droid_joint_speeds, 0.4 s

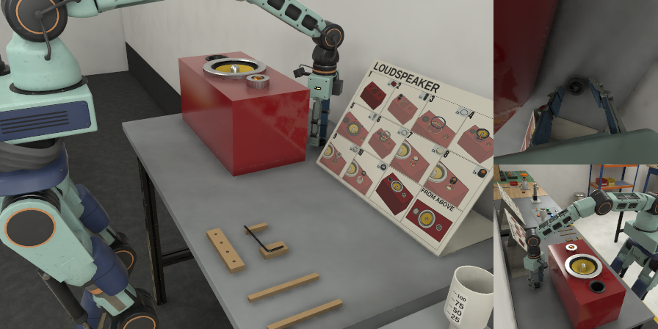R joints -5 77 -16 45 18 59 43, 704 -16 29, 0 0 -100, 78 62 0, 60. Torso joints 396. Base. Camera 16 -979 549, 38 80 -47, 90 -43 0

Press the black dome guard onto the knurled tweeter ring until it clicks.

[0.00, 0.00, 0.00, 0.00, 0.00, 0.00, 0.00, 0.94, 0.000, 0.000, 0.000, 0.000]
